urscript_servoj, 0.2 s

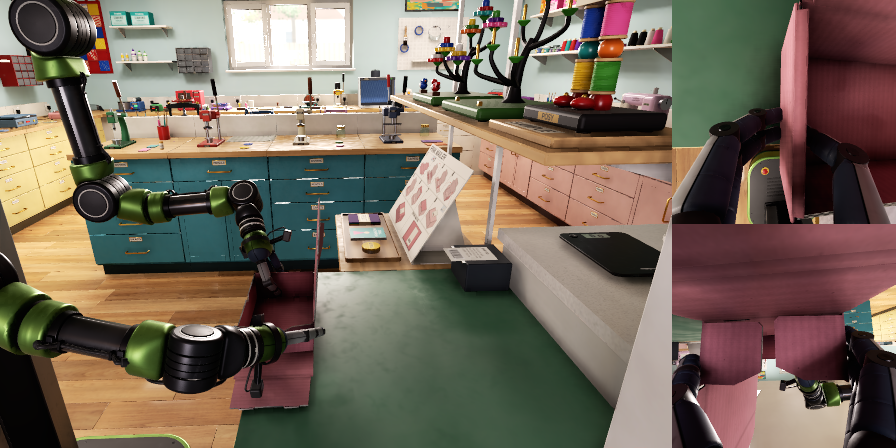R joints 9 1 80 71 -53 163, 530 -84 39, 2 88 -48, -100 1 -4, 126, tips 0 -95 132, 12 67 147, -12 71 148. L joints 0 -3 97 50 -79 76, 525 119 22, 37 -14 -92, -6 -99 13, 4, tips 0 13 142, 12 -8 145, -12 -8 145. Torso joints 666. Base. Camera 642 -750 514, 2 94 -35, 100 -3 -1
servoj([0.1548, 0.0190, 1.4002, 1.2470, -0.9325, 2.8435]) # right
rq_move(0) # right
set_thumb([0.000, -0.095, 0.132]) # right
set_index([0.012, 0.067, 0.147]) # right
set_middle([-0.012, 0.071, 0.148]) # right
servoj([0.0011, -0.0441, 1.6879, 0.8659, -1.3733, 1.3275]) # left
rq_move(247) # left
set_thumb([0.000, 0.013, 0.142]) # left
set_index([0.012, -0.008, 0.145]) # left
set_middle([-0.012, -0.008, 0.145]) # left
set_torso([0.666])
set_base([0.000, 0.000, 0.0000])

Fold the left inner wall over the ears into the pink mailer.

servoj([0.1501, 0.0230, 1.3937, 1.2457, -0.9355, 2.8431]) # right
set_thumb([0.000, -0.093, 0.133]) # right
set_index([0.012, 0.068, 0.148]) # right
set_middle([-0.012, 0.070, 0.148]) # right
servoj([-0.1249, -0.0508, 1.7220, 0.6265, -1.2791, 1.4889]) # left
rq_move(255) # left
set_thumb([0.000, -0.001, 0.136]) # left
set_index([0.012, 0.009, 0.136]) # left
set_middle([-0.012, 0.009, 0.136]) # left
set_base([0.000, 0.000, -0.0002])
